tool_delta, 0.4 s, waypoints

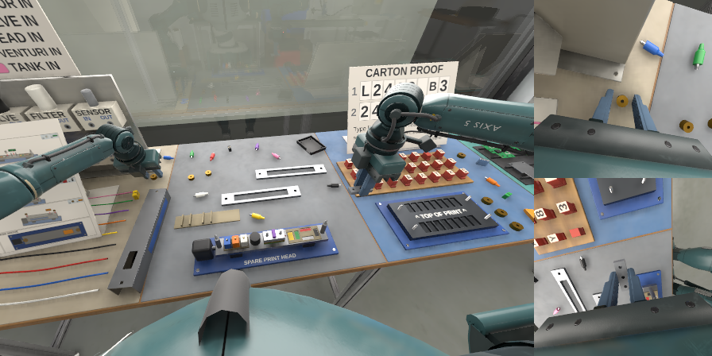R 231 376 345, 0 100 0, 15 0 -99, 17. L -382 487 504, -6 93 36, 99 1 15, 34. Base. Head -8 45. Camera 1302, 0 71 71, 100 0 0

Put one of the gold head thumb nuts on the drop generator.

R500500500501501500483 L500500501500499501503 B500501500
